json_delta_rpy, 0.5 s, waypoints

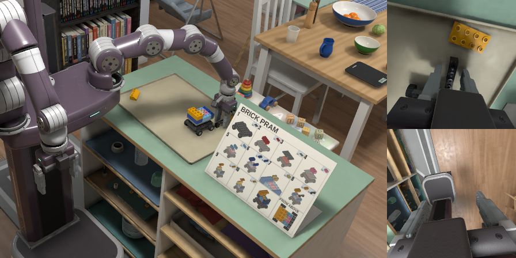R 348 -219 267, 0 0 -100, 0 -100 0, 94. L 252 640 26, -1 0 -100, 100 -5 -1, 39. Base. Camera 1258 -732 1283, -51 60 -61, 70 70 11

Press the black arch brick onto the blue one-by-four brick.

{"right": {"position": {"x": 0.1, "y": 0.0, "z": -0.1}, "rotation": {"roll": 0.0, "pitch": -0.1, "yaw": 0.0}}, "left": {"position": {"x": -0.3, "y": -0.1, "z": -0.7}, "rotation": {"roll": 0.1, "pitch": 0.0, "yaw": 0.0}, "grip": 0.00}, "base": {"forward": 0.1, "left": -0.1, "turn_left": 0.0}}
